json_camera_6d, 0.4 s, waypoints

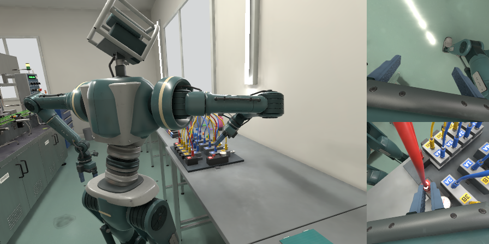R 176 110 1048, -59 74 32, 22 -23 95, 12. L -524 334 1105, 7 97 22, 88 4 -48, 110. Base. Camera 1332, -6 -97 -22
{"right": {"position": [0.176, 0.110, 1.048], "rotation": [-0.778, -0.627, 0.027, 0.221, -0.235, 0.947], "gripper": 0.012}, "left": {"position": [-0.524, 0.334, 1.105], "rotation": [0.477, -0.223, 0.850, 0.876, 0.042, -0.480], "gripper": 0.110}, "base": [0.000, 0.000, 0.000]}

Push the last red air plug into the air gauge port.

{"right": {"position": [0.166, 0.134, 1.053], "rotation": [-0.769, -0.639, 0.027, 0.228, -0.235, 0.945], "gripper": 0.000}, "left": {"position": [-0.524, 0.333, 1.105], "rotation": [0.475, -0.224, 0.851, 0.878, 0.056, -0.476], "gripper": 0.110}, "base": [0.000, 0.000, 0.000]}
